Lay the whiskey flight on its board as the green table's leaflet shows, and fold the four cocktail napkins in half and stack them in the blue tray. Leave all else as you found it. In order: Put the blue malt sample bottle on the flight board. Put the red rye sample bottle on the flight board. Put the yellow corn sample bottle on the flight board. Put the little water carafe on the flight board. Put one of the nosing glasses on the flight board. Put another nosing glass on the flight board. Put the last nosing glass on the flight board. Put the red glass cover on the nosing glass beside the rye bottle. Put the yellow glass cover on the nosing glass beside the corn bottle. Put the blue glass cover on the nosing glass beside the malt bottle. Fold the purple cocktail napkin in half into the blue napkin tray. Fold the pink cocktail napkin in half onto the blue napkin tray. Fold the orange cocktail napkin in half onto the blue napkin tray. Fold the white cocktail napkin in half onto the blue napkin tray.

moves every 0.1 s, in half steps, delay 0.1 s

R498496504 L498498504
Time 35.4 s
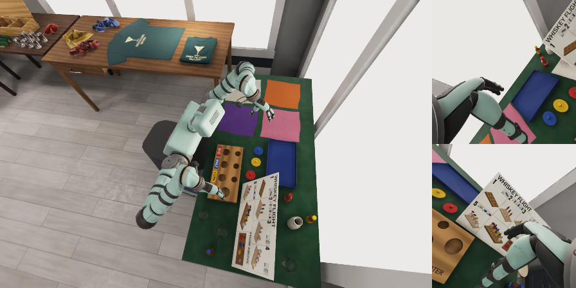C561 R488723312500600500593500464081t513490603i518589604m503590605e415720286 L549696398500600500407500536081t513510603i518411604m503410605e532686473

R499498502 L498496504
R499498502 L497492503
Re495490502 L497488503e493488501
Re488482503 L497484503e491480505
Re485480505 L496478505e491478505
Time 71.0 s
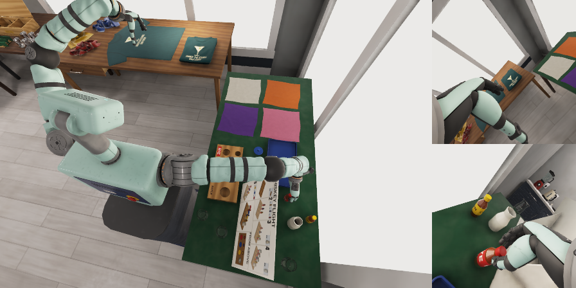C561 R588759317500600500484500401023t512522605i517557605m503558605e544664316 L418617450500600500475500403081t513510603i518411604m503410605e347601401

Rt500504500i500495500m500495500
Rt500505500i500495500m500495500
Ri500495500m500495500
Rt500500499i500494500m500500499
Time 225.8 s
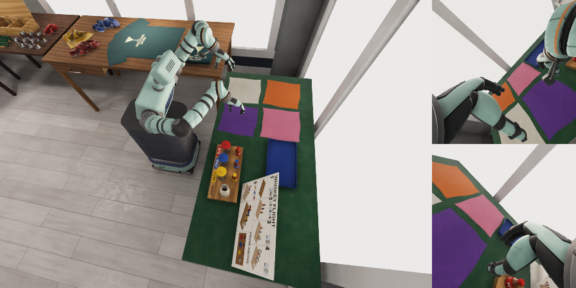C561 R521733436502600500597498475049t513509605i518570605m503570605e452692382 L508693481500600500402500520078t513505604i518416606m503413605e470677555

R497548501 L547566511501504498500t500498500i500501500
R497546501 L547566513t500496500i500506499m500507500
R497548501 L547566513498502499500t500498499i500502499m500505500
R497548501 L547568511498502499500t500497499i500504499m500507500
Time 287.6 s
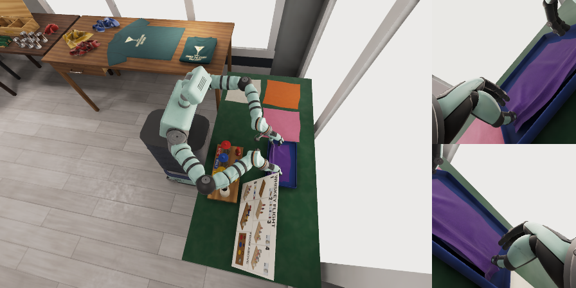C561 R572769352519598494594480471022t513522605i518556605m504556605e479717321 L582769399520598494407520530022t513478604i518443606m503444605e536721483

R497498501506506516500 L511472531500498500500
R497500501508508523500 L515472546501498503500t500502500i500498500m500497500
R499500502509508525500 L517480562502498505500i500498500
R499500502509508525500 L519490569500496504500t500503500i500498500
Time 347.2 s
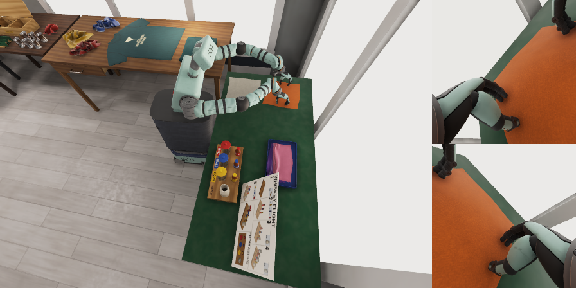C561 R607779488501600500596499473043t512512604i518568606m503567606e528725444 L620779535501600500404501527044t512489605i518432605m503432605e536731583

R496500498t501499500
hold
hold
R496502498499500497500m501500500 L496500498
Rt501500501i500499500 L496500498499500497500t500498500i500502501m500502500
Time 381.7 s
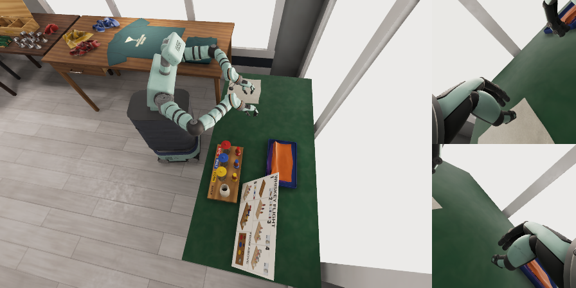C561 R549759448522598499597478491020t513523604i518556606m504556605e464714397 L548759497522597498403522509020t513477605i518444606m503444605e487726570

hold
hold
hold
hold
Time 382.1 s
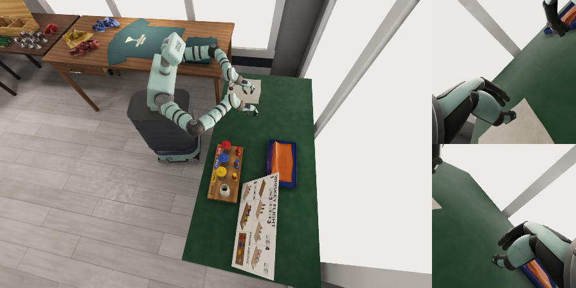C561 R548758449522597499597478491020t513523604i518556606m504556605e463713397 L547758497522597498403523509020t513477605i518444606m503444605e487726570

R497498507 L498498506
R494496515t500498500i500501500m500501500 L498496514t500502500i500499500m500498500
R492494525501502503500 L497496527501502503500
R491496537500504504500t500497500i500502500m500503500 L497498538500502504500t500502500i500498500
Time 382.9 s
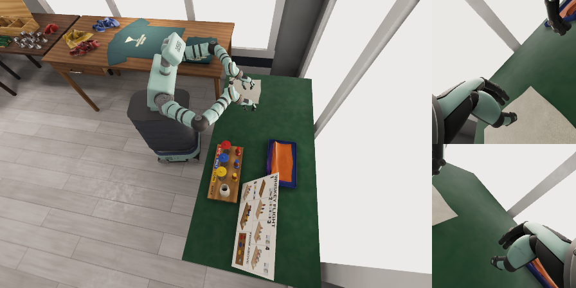C561 R544759464515599498598484487028t513519604i518560606m504559605e471712406 L547759512516599498402516513028t512481605i518440606m503441605e485726585

R482500575502504510500t500495500i500504500m500505500 L499498575502504512500t500505500i500496500m500495500
R481498577502504510500t500498500i500502500m500502500e534490558 L499500575502504512500t500502500i500498500m500498500
R482500575501506509500t500495500i500505500m500505500e534490564 L497500575502504510500t500505500i500495500m500495500
R482500573501506509500t500498500i500502500m500502500e530494563 L498500573501504509500t500502500i500498500m500499500
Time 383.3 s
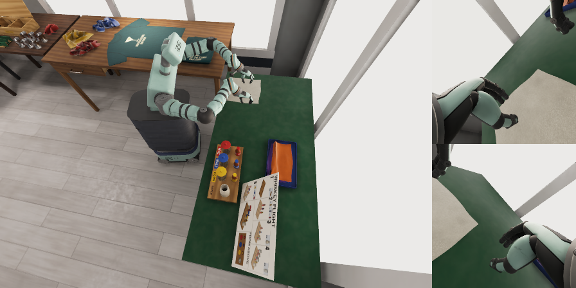C561 R540760481508600499598492484035t513516604i518564606m504563605e478710418 L547760529508600499402508516035t512484605i518437606m503437605e481726597

R485502567501504509500t500495500i500504500m500504500e525498558 L499504565501504509500t501505500i500496500m500496500
R489506558501502507500t500497500e522502555 L500508556501502507500
R492510549 L499512548502502505500
R497514542501500503500 L500512541t500501500
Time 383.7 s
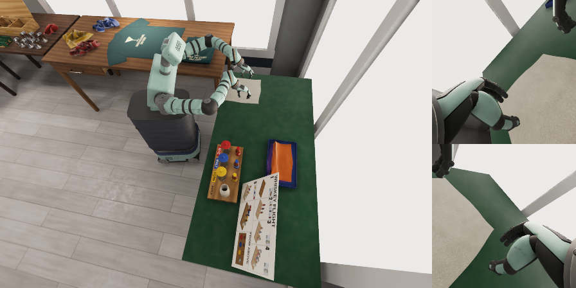C561 R538762494503600499598497481043t512512604i518567606m504567605e483709430 L547762542502600499402503519043t513489605i518433606m503433605e477727606

R500514537501500503500 L500512535501500503500
R499514532501500503500 L500512530
R498512525501500503500 L498510525501500503500
R499508519 L499506519
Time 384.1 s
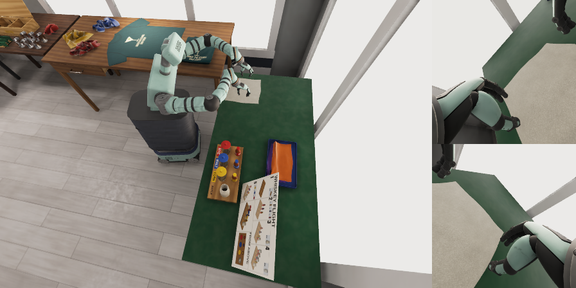C561 R538765502500600500598500481043t512511604i518567606m504567605e485711437 L547765549501600500402501519044t513489605i518433606m503433605e474729610

R499504513 L499504513
R498500506 L497502507
R497498501
L498496499
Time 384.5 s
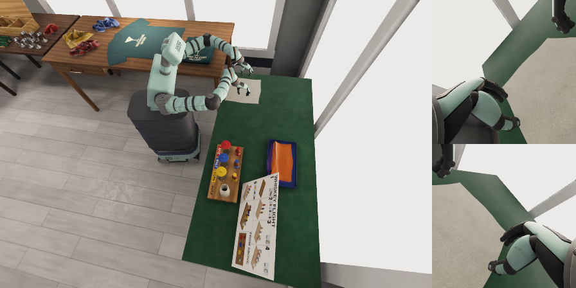C561 R538767504500600500598500481043t512511604i518567606m504567605e486712439 L547767552500600500402500519044t513489605i518433606m503433605e473729611

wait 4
L497496497
hold
hold
hold
R497502497t500499500i500501500m500501500 L499500497i500499500m501499500
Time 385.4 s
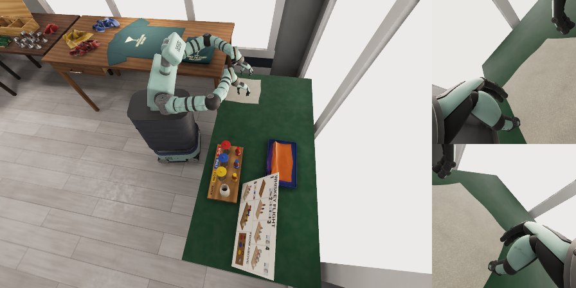C561 R538767504500600500598500481043t512511604i518567606m504567605e486712439 L547767551500600500402500519044t513489605i518433606m503433605e474729611

R498506495t500498500i500502500m500502500 L497506497t500502500i500498500m501498500
R498514495 L498514495501498503500m500498500
R498520495t500498500i500502500m500502500 L499520493t500502500i500498500m500498500
R499524493t500498500i500502500m500502500 L499522493t500502500i500498500m500498500
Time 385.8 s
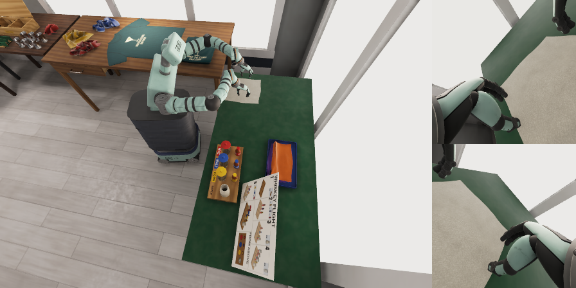C561 R538769503500600500598500481047t512510604i518569606m504569605e486713438 L547769551499600500402499518047t513490605i518431606m504431605e474730610

R498524495 L498522495
R499518497 L499520497
R498514499 L499514497
R496512498 L496510498
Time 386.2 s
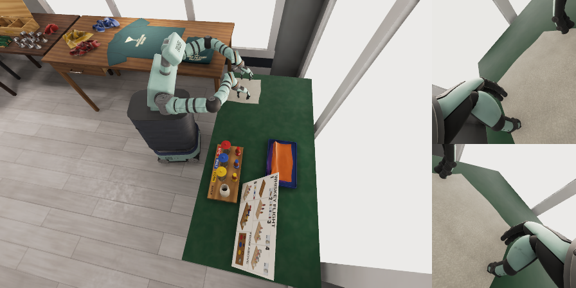C561 R538775502500600500598500481050t512508604i518571606m504571605e486717438 L547775550499600500402499518050t513492605i518430606m504429605e474733609

R496510498 L496510498
R498506499 L498508499
R498504499 L498504499
hold
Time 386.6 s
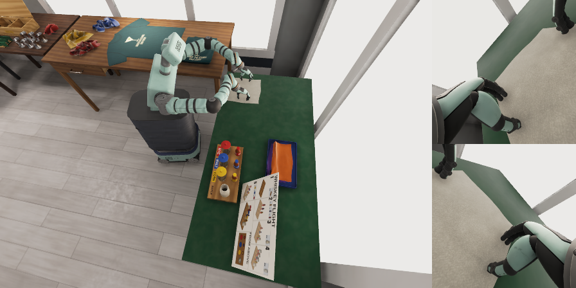C561 R538778502500600500598500481050t512508604i518571606m504571605e487718438 L547778550499600500402499518050t513492605i518430606m504429605e474735610

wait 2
R498498499 L498498499
R498500499 L498500499
R498500499 L498500499
R498500499 L497500501
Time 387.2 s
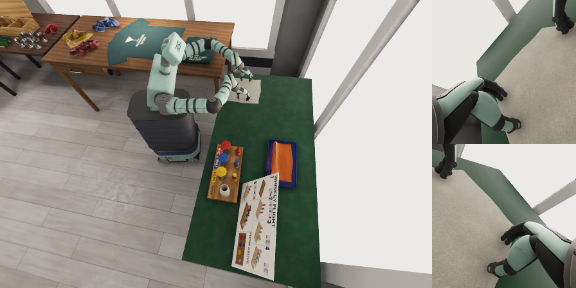C561 R538778502500600500598500481050t512508604i518571606m504571605e487719438 L547778550499600500402499518050t513492605i518430606m504429605e474735610

R496502498 L496502500500502500500
R496502498 L496502498
R498500499 L498500499
R498500499 L498502499
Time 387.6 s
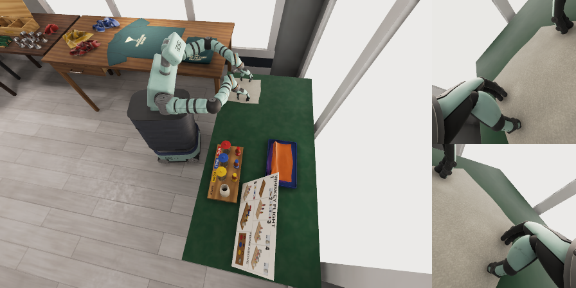C561 R538779502500600500598500481050t512508604i518571606m504571605e487719438 L547779550499600500402499519050t513492605i518430606m504429605e474735610

hold
hold
R496500498t501503500i500499500m500499500 L496502498t500498500i500501500m500501500
R494500500t501509500i500495500m500497500 L494502500t500493500i500504500m500502500
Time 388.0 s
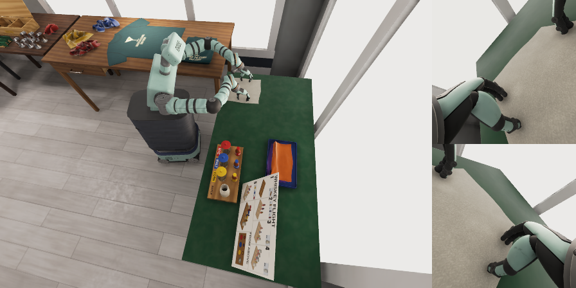C561 R538779502501600500598499481049t512509604i518571606m504571605e487719438 L547779550500600500402500519050t513492605i518430606m503429605e474736610

R494500500t501515498i499490499m500495499 L491502501t500496500m500505500e501496498
R494500500t501517497i499489498m500493499 L491502501t500495500m500503500
R494500500t501516497i500490498m500493499 L493502501t501489498i500509499m500505499
R493500501t501511498i500491499m500493500 L493502501t501484497i500512498m500507499
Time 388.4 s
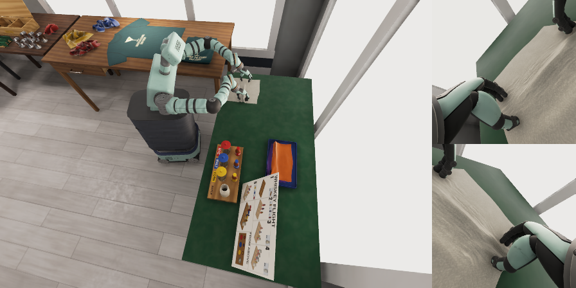C561 R537779502501600500598499481025t513525602i517560604m504565604e487719438 L546779550500600500402500519041t513485604i518432605m503432605e473735611

R493498501t501508499i500493500m500493500 L493502501t501485497i500513498m500507499
R493498501i500494500m500494500 L491502501t500489498i500511499m500507500
R494498500502500501500t500500501i500497500 L493500501t500493499i500508499m500506500
Rt499497501i500499500 Lt500498500i500505500
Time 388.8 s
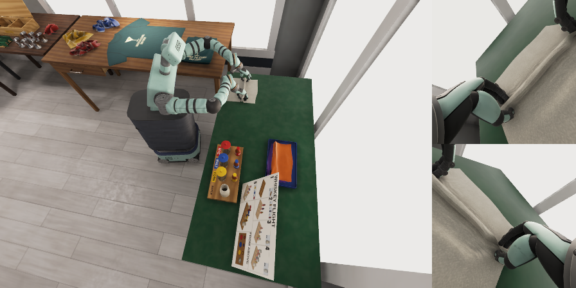C561 R536779503501600500598499481012t514532602i517554604m504558604e487719438 L545779550499600500402499519014t514469602i518445604m504440604e473735611

Rt499496502m500498501 Lt500502501i500502500m500503500
Rt499496502i500501501 Lt499504502i500500501m500502501
Rt499496501m500499501 Lt499504502i500499501
Lt500504501
Rm500499500 Lm500502500
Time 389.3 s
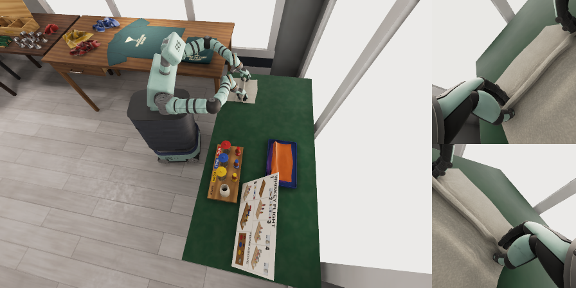C561 R536779503501600500598500481016t513527604i517555605m504557605e486719438 L545779550499600500402499519016t513473604i518446605m504442605e473734611

hold
R498500499498500499500 L498500499501500498500
R498500499500500496500i500501500 L496500498499500493500t500501501
R496500498499500493500t500499501 L496500500498500490500
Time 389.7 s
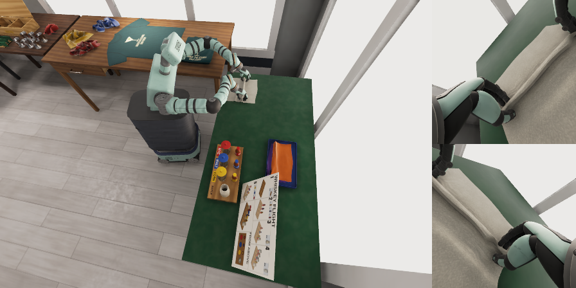C561 R536779503501600500598499482017t513526604i517554605m504556605e486719438 L545779550501600500402501519017t513474604i518446605m504444605e473735611

R496500498499500491500 L496500500499500491500t500502501
R498502499499500493500t500503500i500498500m500498500 L498502499499500493500t500498500i500502500m500501500
R501502498t501508498i500494499m500497499 L503504499499500497500t500493498i500505499m500503500
R503504499t501514496i500491498m500495499 Lt501487496i499509498m500505499
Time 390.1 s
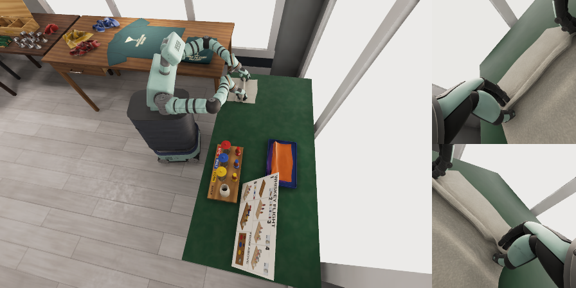C561 R536779503507600499598493482013t513528604i517553605m504554605e486719438 L545779550507600499402507519014t513473604i518448605m504445605e472736613

Rt501513495i500492497m500495498 Lt502486495i499508497m500505498
Rt501510497i500494498m500496499 Li500506498m500504499
Lt501494498
Lm500502500
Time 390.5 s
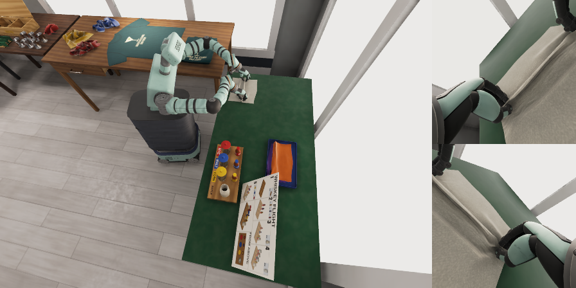C561 R536780503506600499598493482002t514536601i518549604m504551604e487719438 L545779550507600499402507519000t514464601i517452603m504450603e472736613

Rt500507497i500494498m500497499 Li500505499m500502500
Rt500506498m500497499 Lt500494498i499506498
Lm500502500
Lt500493498i499507498
Ri499493498m500497499
R499498497t500507497 Lm500503499
R499496497 L498498499t501492497i500508497
R499494497 L498496499
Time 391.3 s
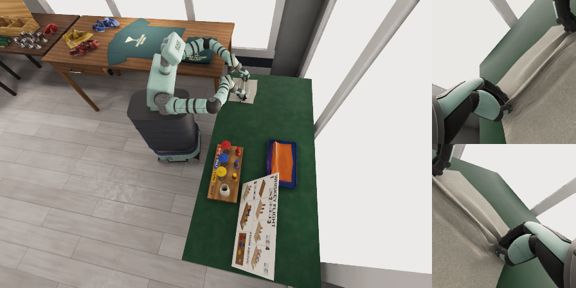C561 R536779503507600499598493482000t515536602i518549604m504550604e487719438 L545779550507600499402507519000t514464602i517452604m503452604e472736613

R498490499 L500490500
R498484499m500497499 L498482499
R498478499 L498478499
R496476498 L496478498
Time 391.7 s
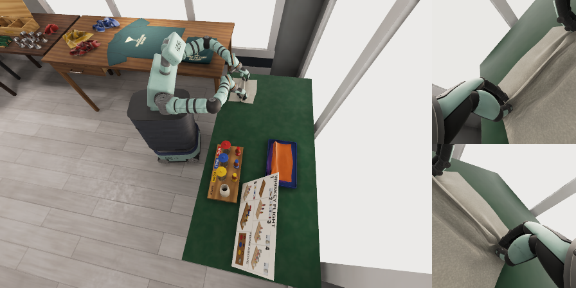C561 R537777503506600499598493482000t514536602i517549604m504549604e486717437 L546777550507600499402507519000t514464602i518452604m503452604e472735613

R496478498t500508497i500492497 L498478499
R498478499 L498478499
R499478497 L498478499500498500500
R499478497m500497499 L498476499
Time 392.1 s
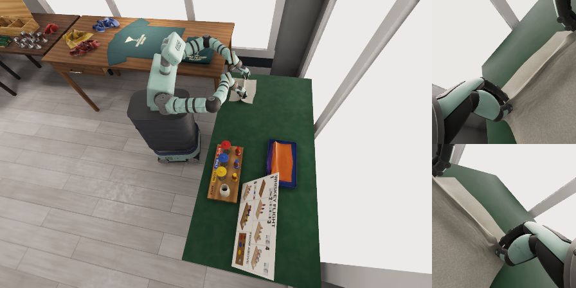C561 R536773503507600499598493482000t515536602i518549604m504549604e486715437 L545773550507600499402507519000t514464602i518452604m503452604e472732613

R498478499 L498476499
R498478499 L498478499
R496480498 L498480499
R496482498 L498484499
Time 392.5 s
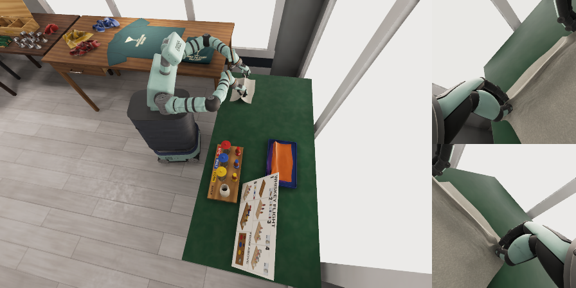C561 R537769503507600499598493482000t515536602i518549604m503549604e485713437 L546769550507600499402507518000t514464602i518452604m503452604e472730613

R498488499 L498488499
R498492499 L498490499
R498494499
hold
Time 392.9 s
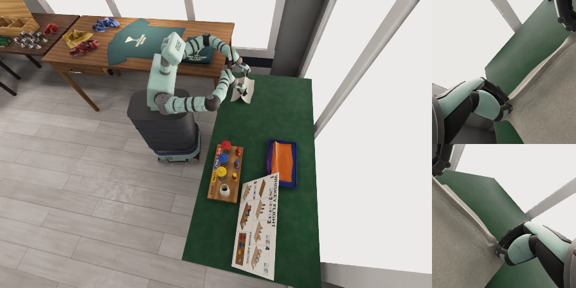C561 R536767503507600499598493482000t515536602i518549604m503549604e485712437 L546767550507600499402507518000t514464602i518452604m503452604e472730613

hold
hold
R498492499 L496494498
R498488499 L498488499
R497480497498500499500 L498478499
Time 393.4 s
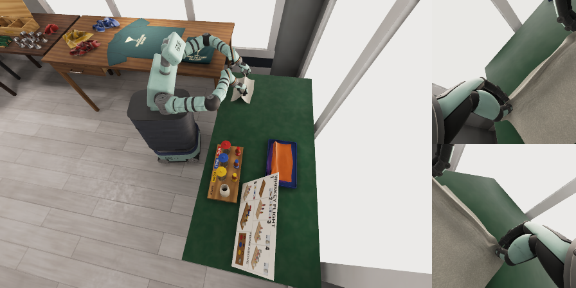C561 R537766503507600499598493482000t515536602i518549604m503549604e485711437 L546766550507600499402507518000t514464602i518452604m503452604e472729613

R497472497 L498472499
R498466499501500498500 L498466499501500498500
R500462500501502498500 L498462499
R499462497 L499460497
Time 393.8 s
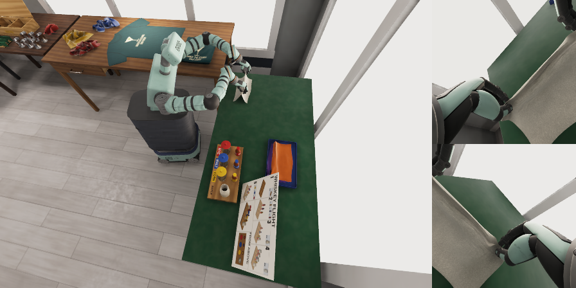C561 R537759503508600499598492481000t515536602i518549604m503549604e484708437 L546759550507600499402507518000t514464602i518452604m503452604e472726613

R499462497499500497500 L501458498499500497500
R501460498 L501460498
R503462497499500497500 L503462499499500497500
R506462496499500497500 L505464498
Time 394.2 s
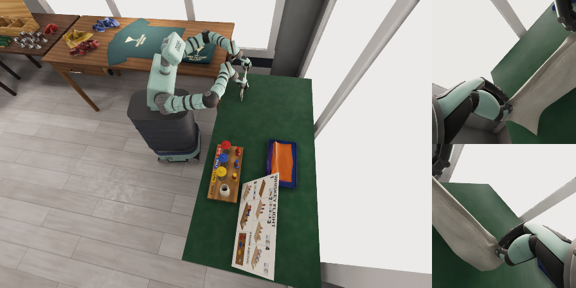C561 R538751502509600498598491481000t515536602i518549604m503549604e483704437 L547751550509600498402509518000t514464602i518452604m503452604e472723612

R508462497499500497500 L508464497499500497500
R510464496500500496500 L510462496500500496500
R510466496500500496500 L510464496500500496500
R510468498500500496500 L510466496500500496500
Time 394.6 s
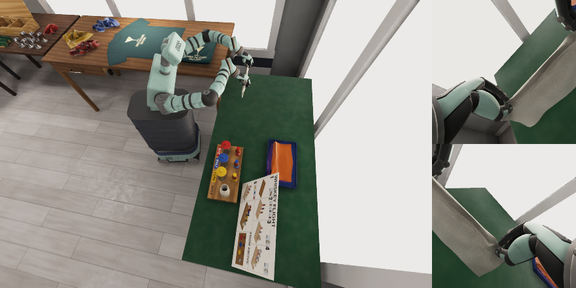C561 R540744502512599497598488481000t515536602i518549604m503549604e482701438 L549744549511599498402511518000t514464602i518452604m503452604e474720610

R508472497500500496500 L508472497500500496500
R506480496 L505480498500500496500
R503486497 L503486497
hold
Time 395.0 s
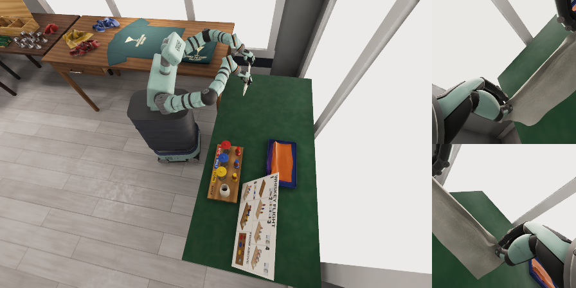C561 R542740501513599497597486481000t515536602i518549604m503549604e482700438 L551740549514599498403514518000t514464602i518452604m503452604e474719608

hold
hold
hold
B501499500
B505494497
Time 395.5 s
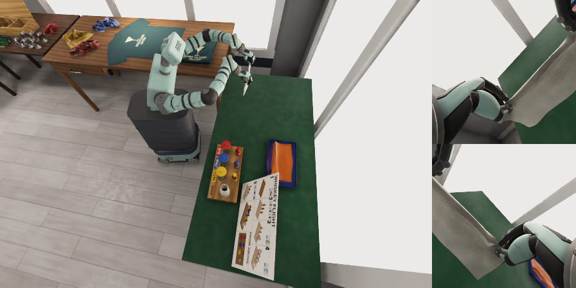C561 R542739501513599497597486481000t515536602i518549604m503549604e482700438 L551740549514599498403514518000t514464602i518452604m503452604e474719608

B511485491
R501500492500500500500 B518475486
L503498488 B525467481
B530460477
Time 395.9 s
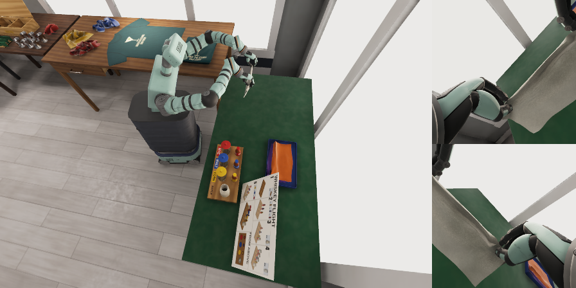C561 R546739492514599496597486479000t515536602i518549604m503549604e485700429 L556740539514599497403514521000t514464602i518452604m503452604e482719599

B534454474
B536451473
B537449472
B537449471
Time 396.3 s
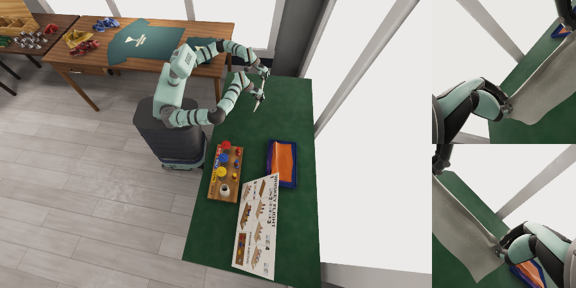C561 R560740458513599495595486472000t515536602i518549604m503549604e493700402 L573740505513599496405514528000t514464602i518452604m503452604e503719571

B536451472
B533455474
B529461478
B524469482
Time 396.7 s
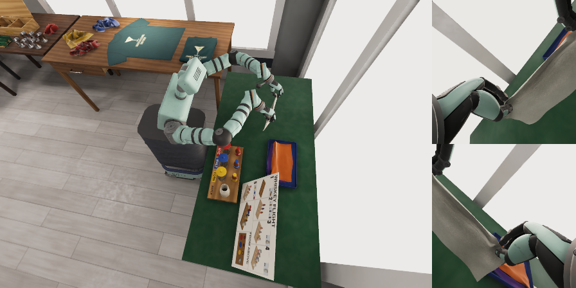C561 R571740417513599495592486463000t515536602i518549604m503549604e500700364 L589740462513599495408514537000t514464602i518452604m503452604e527718533

B517477486
B510486492
B504494497
hold
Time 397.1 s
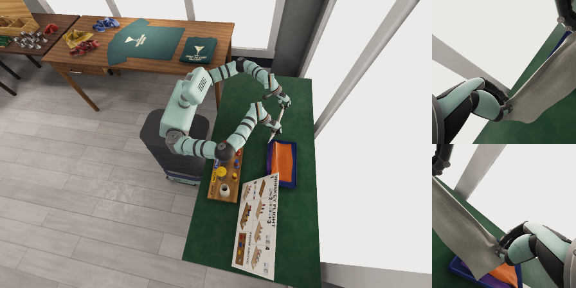C561 R574740401512599494590486460000t515536602i518549604m503549604e501700354 L594740445513599495409514540000t514464602i518452604m503452604e533718522

hold
hold
hold
hold
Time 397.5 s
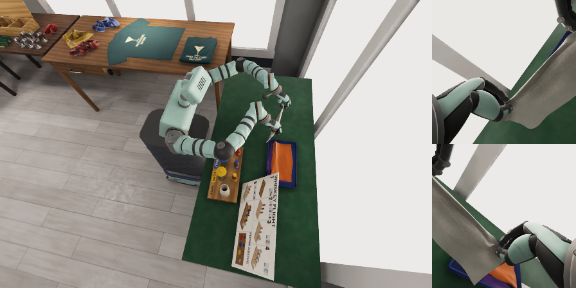C561 R574739402513599494590486460000t515536602i518549604m503549604e501700354 L594739446513599494409514540000t514464602i518452604m503453604e533718521

hold
hold
hold
hold
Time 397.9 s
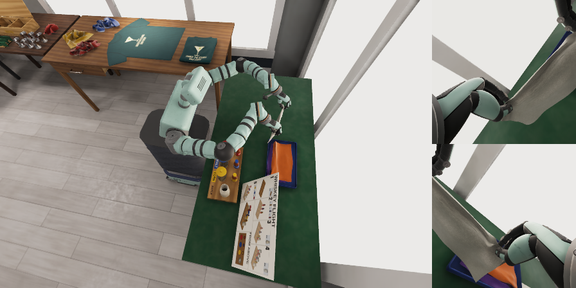C561 R574739402513599494590486460000t515536602i518549604m503549604e501700354 L594740446513599495409514540000t514464602i518452604m503453604e533718521

hold
hold
hold
hold
